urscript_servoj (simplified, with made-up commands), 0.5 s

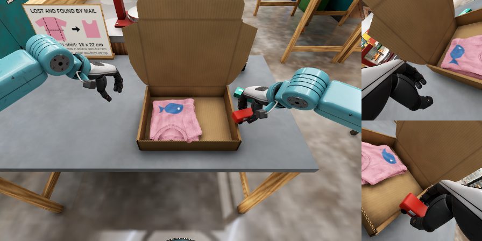R joints 64 54 -69 111 46 -62 43, 521 -216 108, 0 0 -100, 96 29 0, 30, tips 15 23 124, 21 68 125, 4 69 125. L joints 68 47 -61 94 60 -62 18, 583 227 143, 0 0 -100, -91 42 0, 32, tips 15 -24 125, 21 -70 126, 4 -70 125. Torso joints 310. Base. Head 0 52. Camera 143 0 558, 62 0 -79, 0 -100 0
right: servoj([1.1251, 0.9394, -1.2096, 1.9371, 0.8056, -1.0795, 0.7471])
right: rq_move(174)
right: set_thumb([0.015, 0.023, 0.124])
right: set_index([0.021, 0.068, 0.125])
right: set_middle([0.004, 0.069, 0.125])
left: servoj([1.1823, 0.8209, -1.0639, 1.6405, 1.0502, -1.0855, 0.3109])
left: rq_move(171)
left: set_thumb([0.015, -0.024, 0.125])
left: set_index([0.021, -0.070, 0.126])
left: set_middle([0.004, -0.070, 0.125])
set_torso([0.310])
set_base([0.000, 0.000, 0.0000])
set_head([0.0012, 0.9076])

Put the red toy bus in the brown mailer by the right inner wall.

right: servoj([1.1383, 0.7561, -1.2104, 1.8827, 0.6690, -1.2503, 0.9501])
right: rq_move(214)
right: set_thumb([0.017, 0.046, 0.117])
right: set_index([0.020, 0.052, 0.120])
right: set_middle([0.004, 0.061, 0.122])
left: rq_move(170)
left: set_index([0.021, -0.070, 0.125])
left: set_middle([0.004, -0.071, 0.125])
